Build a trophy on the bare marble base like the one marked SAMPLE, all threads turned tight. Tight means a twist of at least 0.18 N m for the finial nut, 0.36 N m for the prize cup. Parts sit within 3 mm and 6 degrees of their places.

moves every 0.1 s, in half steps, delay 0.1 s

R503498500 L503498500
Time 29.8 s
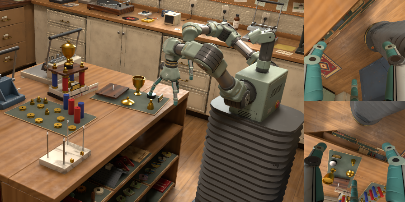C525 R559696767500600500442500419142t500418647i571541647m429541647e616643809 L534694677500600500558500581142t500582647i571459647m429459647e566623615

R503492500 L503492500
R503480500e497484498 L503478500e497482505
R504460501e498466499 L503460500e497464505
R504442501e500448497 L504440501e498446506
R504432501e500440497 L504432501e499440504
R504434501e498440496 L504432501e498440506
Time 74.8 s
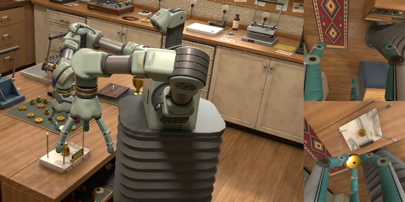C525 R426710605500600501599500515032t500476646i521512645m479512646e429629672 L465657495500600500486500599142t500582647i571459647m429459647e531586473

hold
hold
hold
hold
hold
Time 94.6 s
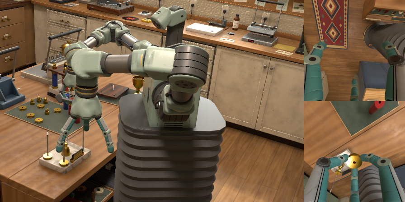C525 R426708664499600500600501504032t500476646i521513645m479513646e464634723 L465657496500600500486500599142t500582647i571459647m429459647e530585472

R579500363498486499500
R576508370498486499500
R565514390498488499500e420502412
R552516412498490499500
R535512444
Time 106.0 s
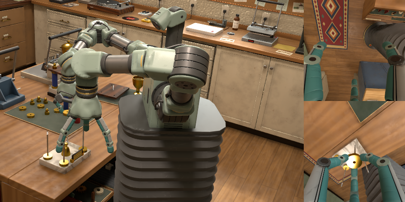C525 R422710644497600503600503495032t500476646i521511646m478512645e446632707 L465657495500600500487500599142t500582647i571459647m429459647e531585472

R504498501
hold
R503500500
R502512501
R502526501i482489491m516490493
R502534501
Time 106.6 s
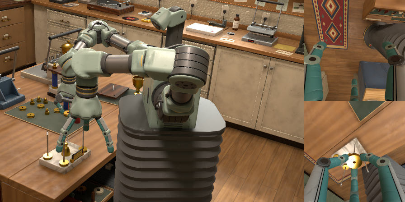C525 R422711644497600502600503495032t500476646i521511646m478512645e446632707 L465657496500600500486500599142t500582647i571459647m429459647e531585472

R502534501
R502532501
R502526501
R502518501
hold
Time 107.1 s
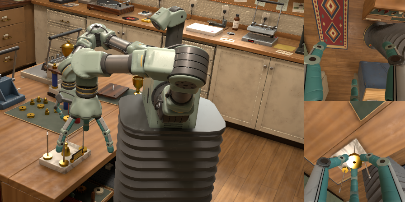C525 R422717644497600502600503495032t500476646i521511646m478512646e445636706 L465657496500600500486500599142t500582647i571459647m429459647e531585472

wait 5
R502498501
hold
hold
R502520501
R502544501
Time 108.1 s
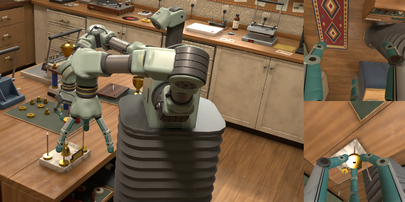C525 R422719644497600502600503495032t500476646i521511646m478512646e445637706 L465657496500600500486500599142t500582647i571459647m429459647e531585472

R502572501
R502590501t500513495i482488491m517489492
R502592501
R503584502t500510496i486491493m513492494
R503568502t500504498i495497498m504498498e490538483
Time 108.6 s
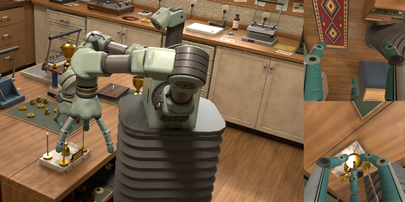C525 R422733644498600502600503495032t500476646i521511646m478512646e443645704 L465657496500600500486500599142t500582647i571459647m429459647e531585472

R503552502t500500499i500501500m499501500e492526487
R502532501t500499500i502501500m498501500e494514491
Rt500497500i503502500m498502500e498512496
Rt500496500i503502500m497502500
Rt500493500i506504500m495504500
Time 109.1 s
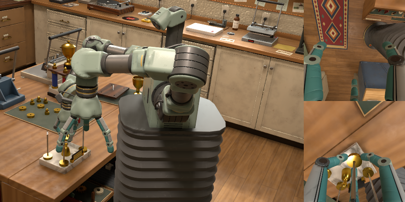C525 R422742644497600502600503495039t500473646i524513646m475514646e442650703 L465657495500600500486500599142t500582647i571459647m429459647e531585472

hold
hold
R503470502
R502440504t500499500i501501500
R501398508
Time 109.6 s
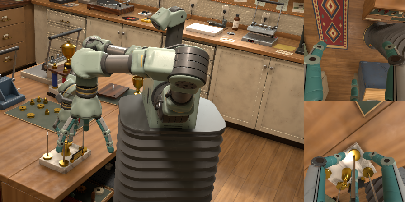C525 R422741644497600502600503495051t500466646i529517646m471517646e443650703 L465657496500600500486500599142t500582647i571459647m429459647e531585472

R501370516500502500500
R503358527
R504360539500504500500t500503500i497498500m503498500
R503390558498508499500t500502500e551438548
R501426582498510499500t500507498i491495497m509495497
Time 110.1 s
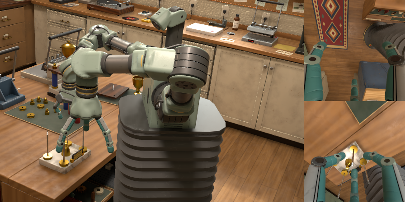C525 R422717649497600502600503493049t500467646i528516646m472516646e448638709 L465657495500600500486500599142t500582647i571459647m429459647e531585472

R499470609500514497500t500501500i498499500m501499500
R499506634500516497500t500506499i493496498m507496498
R499532651500520497500t500499502i503502502m497502502
R499546661498520499500
R500552664498520499500t500497501
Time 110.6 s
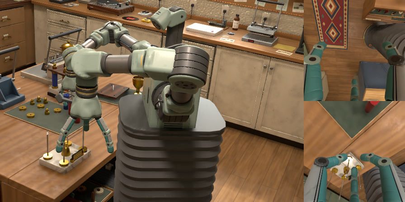C525 R422713671498600501599502483039t500471646i524514646m476514646e463635723 L465657496500600500486500599142t500582647i571459647m429459647e531585472

R500554664498520499500
R499556658500520500500
R499556651500520500500
R501552628500516500500
R500544600500514500500
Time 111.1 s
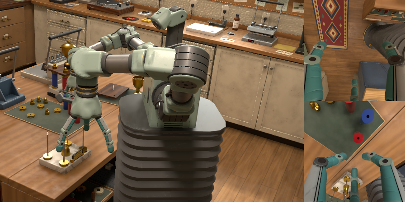C525 R421723699499600500596501472045t500469647i526515647m474515647e480643733 L465657496500600500486500599142t500582647i571459647m429459647e531585472

R502528563
R501514533
hold
hold
hold
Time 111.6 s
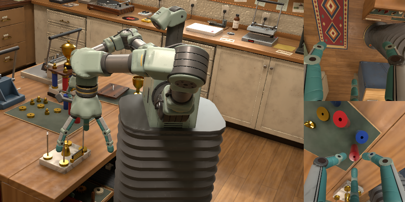C525 R421729712500600500594500466045t500469647i526515647m474515647e483645734 L465657496500600500486500599142t500582647i571459647m429459647e530585472

hold
hold
hold
R502496497
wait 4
R501514498
R501530498
